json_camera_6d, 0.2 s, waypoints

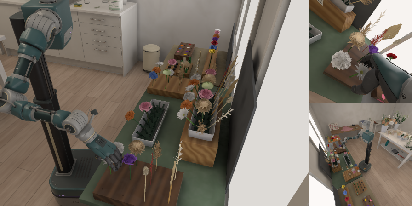R -188 238 966, -2 80 60, 96 18 -21, 74, tips 15 2 124, 21 91 125, 4 91 125, -13 92 122, -27 93 108. Base. Camera 893, 3 -81 -59
{"arm": {"position": [-0.188, 0.238, 0.966], "rotation": [0.278, -0.572, 0.772, 0.960, 0.182, -0.211], "gripper": 0.074, "thumb": [0.015, 0.002, 0.124], "index": [0.021, 0.091, 0.125], "middle": [0.004, 0.091, 0.125], "ring": [-0.013, 0.092, 0.122], "little": [-0.027, 0.093, 0.108]}, "base": [0.000, 0.000, 0.000]}

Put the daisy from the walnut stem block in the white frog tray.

{"arm": {"position": [-0.188, 0.238, 0.966], "rotation": [0.278, -0.572, 0.772, 0.960, 0.182, -0.211], "gripper": 0.053, "thumb": [0.015, 0.015, 0.124], "index": [0.021, 0.078, 0.125], "middle": [0.004, 0.080, 0.125], "ring": [-0.013, 0.081, 0.122], "little": [-0.027, 0.082, 0.109]}, "base": [0.000, 0.000, 0.000]}
